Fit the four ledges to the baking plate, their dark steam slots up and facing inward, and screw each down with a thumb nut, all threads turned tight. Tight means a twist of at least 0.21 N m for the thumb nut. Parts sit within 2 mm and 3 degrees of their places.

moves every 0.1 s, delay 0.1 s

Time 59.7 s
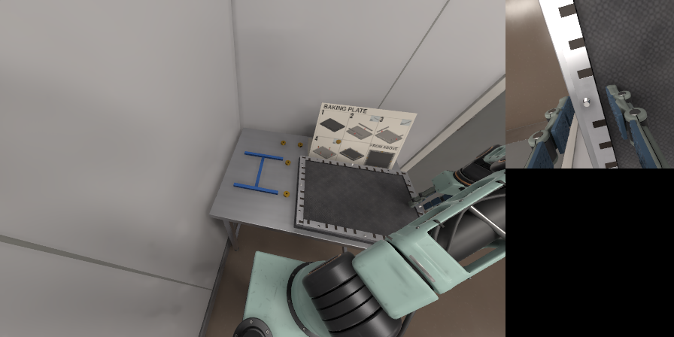C553 R673662327500600500402500522046e608550286 E512552

R497477500500499500500
R483472503501494498500
R467474507502489496500
R454480512505484491500
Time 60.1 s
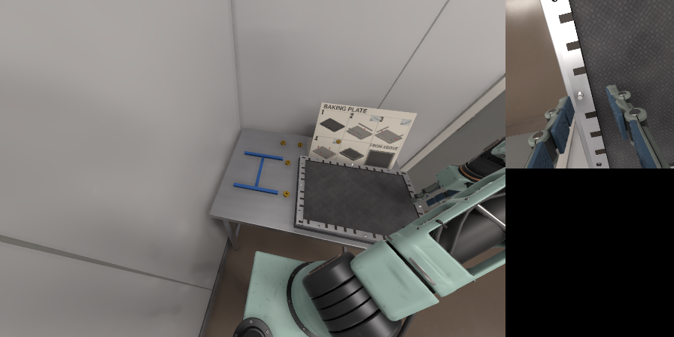C553 R666652329503600502401503513046e601538284 E512552

R448489515508481486500
R446492517512480480500
R446492520514480477500
R448492520513481479500
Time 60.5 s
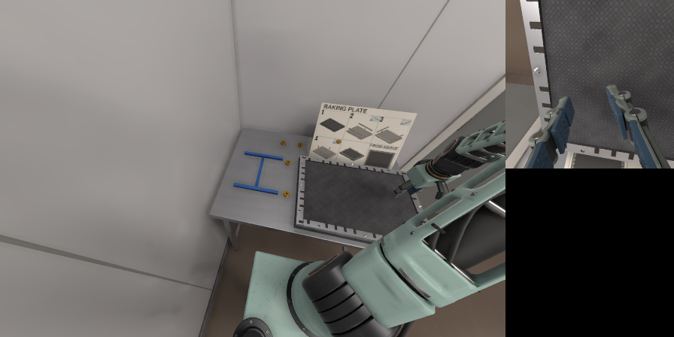C553 R644647336529593522406532488046e580518280 E512552

R453494519512483483500
R454496518511484485500e457489518
R449496518509484487500e462493517
R445496517505483490500
